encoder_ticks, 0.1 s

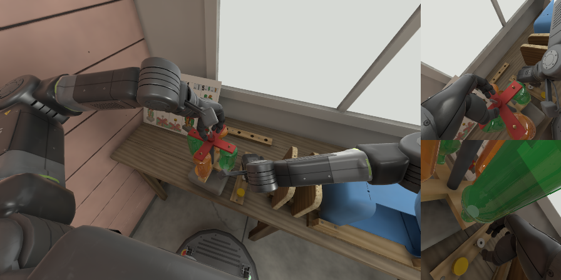R joints 87 23 -115 121 -147 79 -82, 393 -38 815, 3 -12 -99, 97 23 0, 36, tips 15 20 124, 24 71 125, 6 71 125, -10 40 66, -21 39 59. L joints 93 51 -75 134 70 -78 57, 382 106 1029, 0 -3 -100, -89 46 -1, 30, tips 15 -24 124, 24 -70 126, 6 -69 125, -10 -41 57, -22 -41 52. Torso joints 282. Base. Head 16 48. Camera 92 22 1366, 60 18 -78, 27 -96 -1
3043,2306,737,3422,375,2946,1112,36,15,20,124,24,71,125,6,71,125,-10,40,66,-21,39,59,3102,2628,1191,3575,2839,1157,2701,30,15,-24,124,24,-70,126,6,-69,125,-10,-41,57,-22,-41,52,282,0,0,2048,2225,2597

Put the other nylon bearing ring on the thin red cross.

3035,2305,731,3419,359,2945,1117,32,15,22,124,23,71,125,6,70,125,-11,40,66,-21,39,60,3120,2667,1215,3554,2889,1149,2656,36,15,-21,124,24,-73,126,6,-72,125,-10,-40,61,-21,-39,58,282,0,0,2048,2225,2597
